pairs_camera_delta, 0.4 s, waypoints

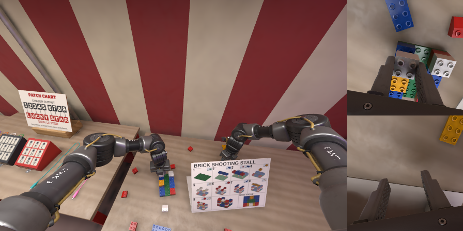R 348 306 784, -1 76 65, 90 -28 34, 46. L -79 367 737, 0 76 65, 99 -7 9, 30. Base. Head -6 40. Camera 826, 0 -76 -64

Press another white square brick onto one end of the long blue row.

R: position x=+164 y=-7 z=+28 rotation rx=+0.0 ry=-6.7 rz=-6.1 | L: position x=+0 y=+0 z=+0 grip=-30 | base forward=+0 left=+0 turn_left=+0.0
